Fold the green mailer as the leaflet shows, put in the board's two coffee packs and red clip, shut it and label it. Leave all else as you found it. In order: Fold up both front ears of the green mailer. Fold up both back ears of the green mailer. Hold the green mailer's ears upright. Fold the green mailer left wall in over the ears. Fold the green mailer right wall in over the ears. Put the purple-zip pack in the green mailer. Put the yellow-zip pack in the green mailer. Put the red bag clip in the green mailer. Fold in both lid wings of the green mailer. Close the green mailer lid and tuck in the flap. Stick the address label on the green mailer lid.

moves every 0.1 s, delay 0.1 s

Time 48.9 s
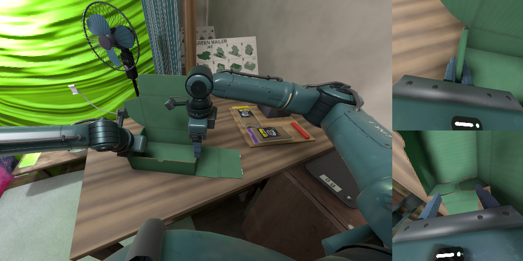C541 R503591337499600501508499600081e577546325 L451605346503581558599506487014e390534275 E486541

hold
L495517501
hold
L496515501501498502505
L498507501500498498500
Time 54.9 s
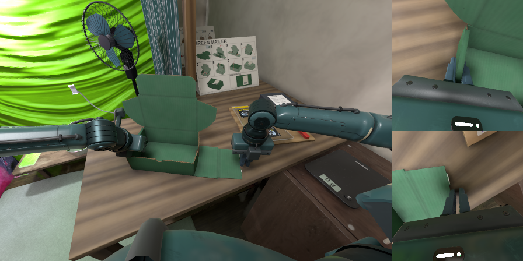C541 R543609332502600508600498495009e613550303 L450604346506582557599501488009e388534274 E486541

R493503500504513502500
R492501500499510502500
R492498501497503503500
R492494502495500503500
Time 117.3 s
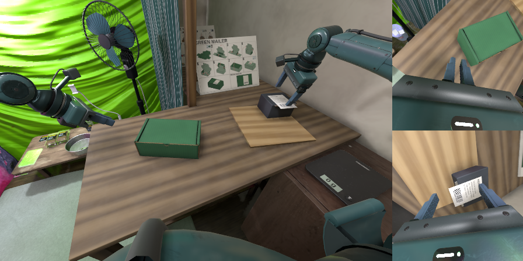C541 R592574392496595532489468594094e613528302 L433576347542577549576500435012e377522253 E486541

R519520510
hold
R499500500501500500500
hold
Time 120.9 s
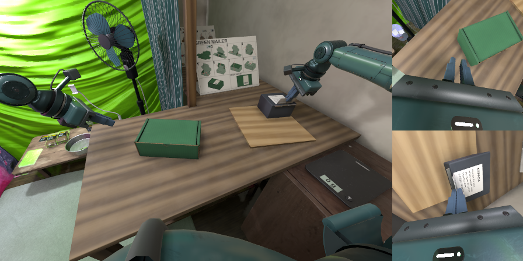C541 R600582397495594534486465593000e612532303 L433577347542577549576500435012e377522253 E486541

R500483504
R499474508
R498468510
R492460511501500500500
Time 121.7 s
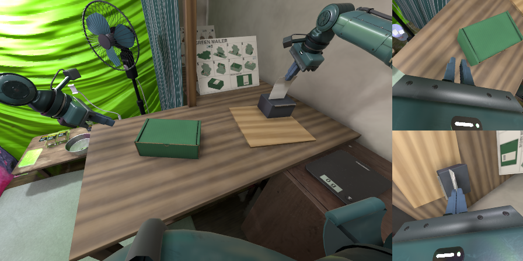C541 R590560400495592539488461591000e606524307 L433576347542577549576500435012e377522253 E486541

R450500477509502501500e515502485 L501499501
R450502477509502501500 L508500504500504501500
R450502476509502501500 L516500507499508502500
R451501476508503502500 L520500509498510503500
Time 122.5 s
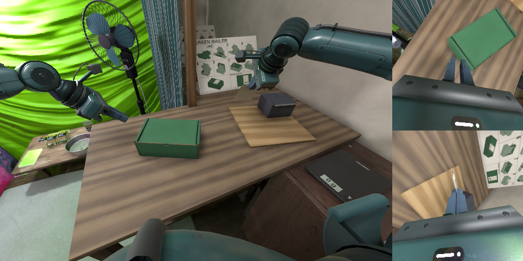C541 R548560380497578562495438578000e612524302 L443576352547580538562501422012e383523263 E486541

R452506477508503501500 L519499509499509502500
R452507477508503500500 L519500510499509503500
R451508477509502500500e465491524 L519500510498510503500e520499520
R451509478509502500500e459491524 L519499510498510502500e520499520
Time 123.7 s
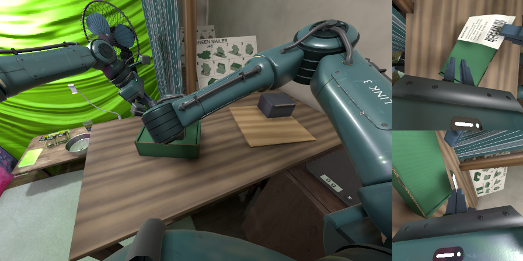C541 R487570350505549587502413549000e556519325 L467575364549586512523500403012e409526288 E486541

L504500502
hold
hold
R500500500
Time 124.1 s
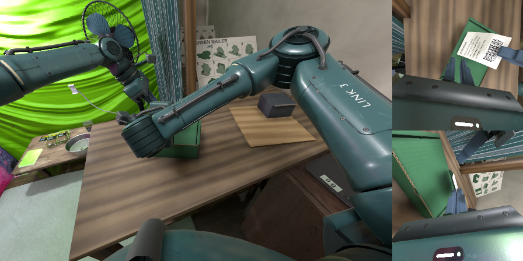C541 R482571348505547588503412547000e545521324 L469575365548587510520500402012e414526290 E486541

hold
R500506499
R500517497
R500523494
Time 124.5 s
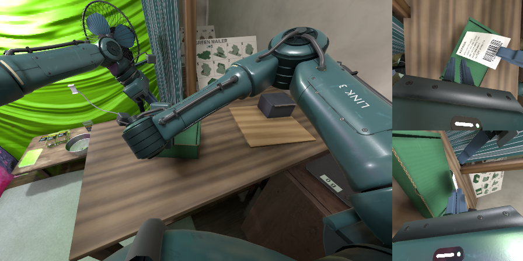C541 R482573348505547588502412547000e545521325 L469575365548587510520500402012e414526290 E486541

R499522492
R499519491 L510506499
R499517493 L527517497
R500514496 L539529497
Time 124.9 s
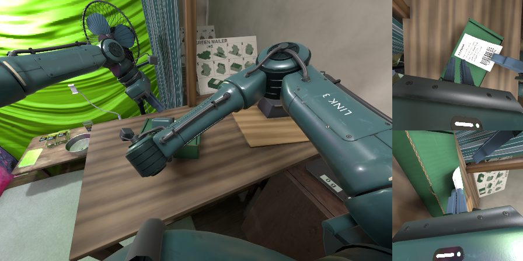C541 R482582344505547588502412547000e542527325 L472577365548587510520500402012e414526291 E486541

R501512499 L538535498
R500508500 L526532498e513513506
R500504500 L512521499e506507502
R500501500500500500510 L503509500
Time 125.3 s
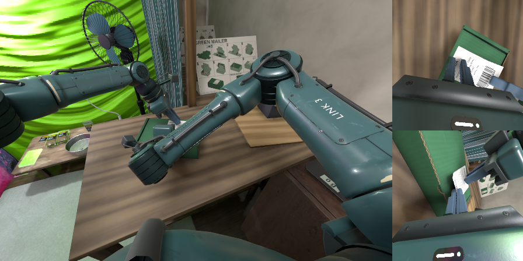C541 R482586344505547588503412547000e541530326 L485589364548587510520500402012e421532294 E486541

hold
hold
hold
R500498496e496492498
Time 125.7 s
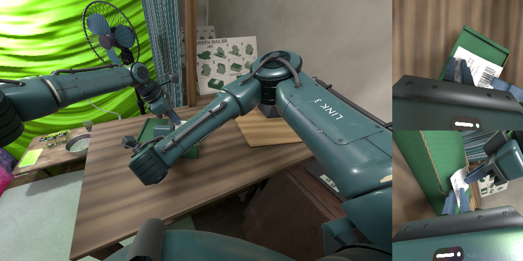C541 R482586344505547588502412547010e541530326 L485589365549587511520501402012e421532294 E486541

R499493487e490482495 L502508499499500500500
R504488483496500501540e496474494 L502504499
R514487487488501502540e516470496 L502498499
R522486492483502502540e535475500 L501495489
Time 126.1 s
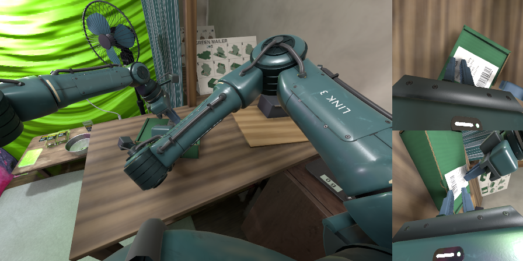C541 R483583338505551586503414550023e539524324 L485589364548587511520501402012e421532294 E486541

R524485493481502503532e544484501 L500496473
R526485495481502503500 L497502471
R529486499481502503500 L498509483
R534487505481503503500 L499511495
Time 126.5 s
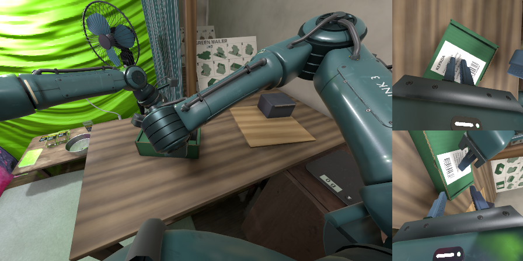C541 R493577336504572569508431572059e556516324 L485589355548587510520500402012e414529291 E486541

R538488511482504503500 L500508499
R540488516482505504500 L500504499
R540488518482505504500 L500497498
R541487518482505504500 L499494489
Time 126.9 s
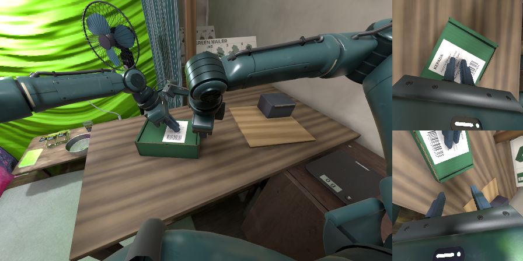C541 R509571341503588547516453587060e580517321 L485590355549587511520501402013e412529290 E486541

R541486516482505503500 L498493474e483488489
R532488512486504502500 L498501471e482489488
R515494506493502501500 L499511483e490499494
L500514495e498505500
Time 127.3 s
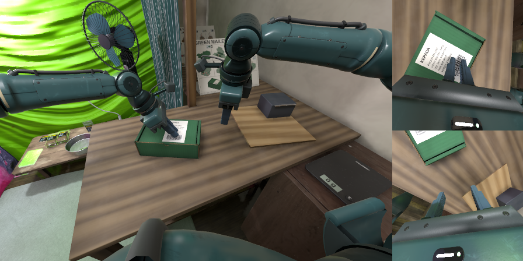C541 R524566347501597526522474594060e595520314 L484589346548587510520500402012e407526287 E486541

R500501501 Le500505501
hold
hold
hold
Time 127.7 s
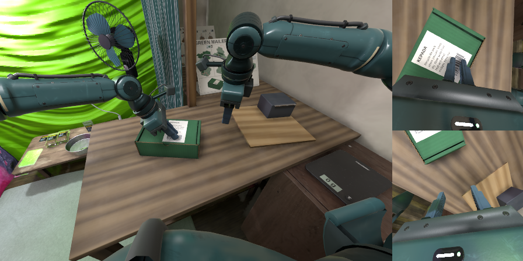C541 R524566347501597526523475594060e596521314 L485590345549587511520501402012e406526287 E486541

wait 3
R500501501
hold
hold
L491490501
L481473503499500500540e491488492
L468466507500500500540e485487487
L458472508500500500540e482493486
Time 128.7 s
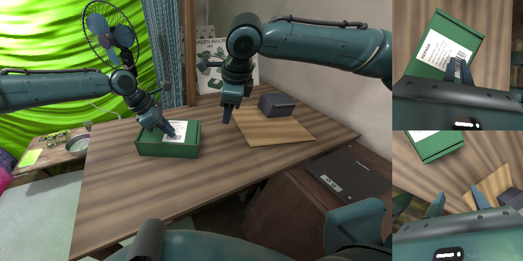C542 R524566347501597526523475594060e596520314 L481585345549587510520500402013e404524284 E486541

L453478510500500500538e482497486
L452480510e484498487
L453480509e487498489
L456481508e490498491
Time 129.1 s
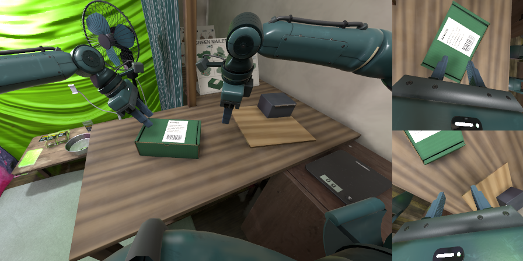C541 R524566347501597526523475594060e596521314 L462575349549587510520500402049e397522279 E486541

L472488505
L490496502
R500500501
hold
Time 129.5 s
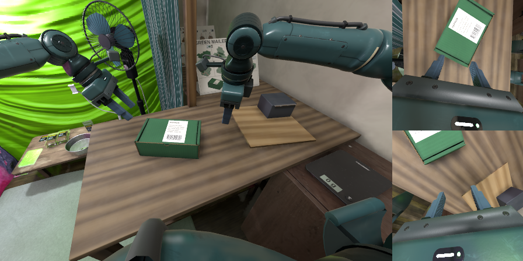C541 R524566347501597526523475594060e596521314 L450569352549587510520500402060e394522276 E486541

hold
hold
hold
hold
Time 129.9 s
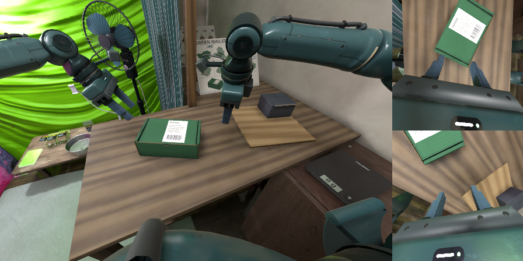C541 R524566347501597526523475594060e596521314 L450570352549587510520500402060e394522276 E486541

hold
hold
hold
hold
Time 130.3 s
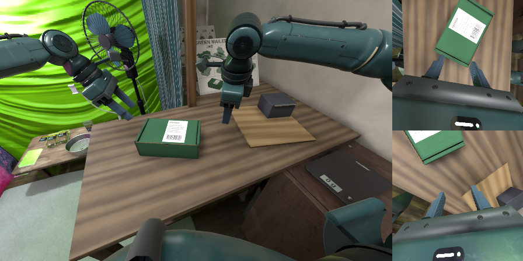C541 R524566347501597526523475594060e596521314 L450570352549587510520500402060e394522276 E486541

done
